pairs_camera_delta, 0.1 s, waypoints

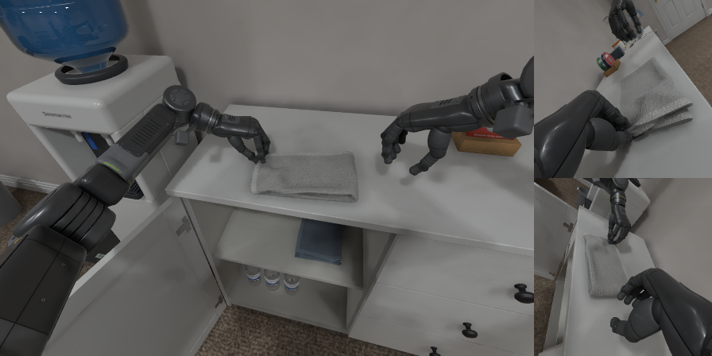R 247 -29 463, -1 68 73, -71 -51 47, 30, tips 15 24 124, 21 69 126, 4 69 125, -13 70 121, -28 72 109. L -19 -50 642, 43 67 61, -91 32 28, 0, tips 14 -38 126, 21 -53 126, 1 -51 125, -13 -47 122, -28 -49 109. Camera 790, -6 -73 -68

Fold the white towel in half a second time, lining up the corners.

R: position x=+0 y=+0 z=+0 rotation rx=+0.0 ry=-0.3 rz=-0.7 thumb thumb_x=+0 thumb_y=+0 thumb_z=+0 index index_x=+0 index_y=-1 index_z=+0 middle middle_x=+0 middle_y=-1 middle_z=+0 ring ring_x=+0 ring_y=+1 ring_z=+0 little little_x=+0 little_y=+0 little_z=+0 | L: position x=-1 y=-5 z=-5 thumb thumb_x=+7 thumb_y=-46 thumb_z=-26 index index_x=-2 index_y=+27 index_z=-13 middle middle_x=+3 middle_y=+12 middle_z=-7 ring ring_x=+0 ring_y=+0 ring_z=+0 little little_x=+0 little_y=+0 little_z=+0
